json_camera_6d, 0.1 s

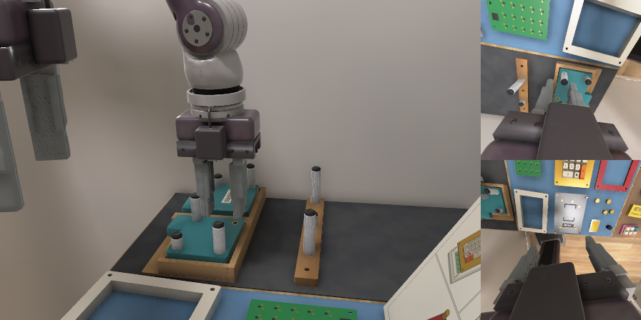R -163 5 347, 3 94 34, 5 33 -94, 94. L -22 59 585, 4 94 34, -98 -3 21, 31. Camera 1203, -3 -94 -34
{"right": {"position": [-0.163, 0.005, 0.347], "rotation": [0.998, -0.048, 0.040, 0.053, 0.334, -0.941], "gripper": 0.094}, "left": {"position": [-0.022, 0.059, 0.585], "rotation": [-0.210, 0.337, -0.918, -0.977, -0.032, 0.212], "gripper": 0.031}}

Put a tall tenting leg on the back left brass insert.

{"right": {"position": [-0.163, 0.005, 0.348], "rotation": [0.998, -0.048, 0.039, 0.053, 0.334, -0.941], "gripper": 0.094}, "left": {"position": [-0.008, 0.050, 0.585], "rotation": [0.256, 0.319, -0.912, -0.966, 0.124, -0.228], "gripper": 0.031}}
